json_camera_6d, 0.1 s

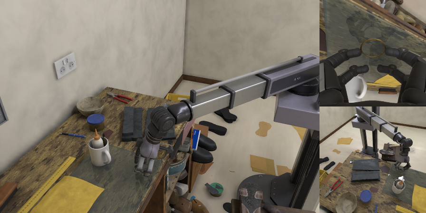R -79 241 1089, -36 80 48, 7 54 -84, 41, tips 18 -28 131, 18 29 131, -18 16 128, -18 -16 128. Camera 822, 0 -84 -54
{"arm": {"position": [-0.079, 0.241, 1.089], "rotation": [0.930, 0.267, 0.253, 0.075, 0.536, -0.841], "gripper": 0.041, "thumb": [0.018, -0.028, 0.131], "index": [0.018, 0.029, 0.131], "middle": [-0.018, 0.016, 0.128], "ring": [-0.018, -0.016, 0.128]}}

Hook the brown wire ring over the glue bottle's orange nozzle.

{"arm": {"position": [-0.079, 0.215, 1.074], "rotation": [0.926, 0.276, 0.258, 0.074, 0.536, -0.841], "gripper": 0.026, "thumb": [0.018, -0.020, 0.128], "index": [0.018, 0.019, 0.127], "middle": [-0.018, 0.016, 0.128], "ring": [-0.018, -0.016, 0.128]}}
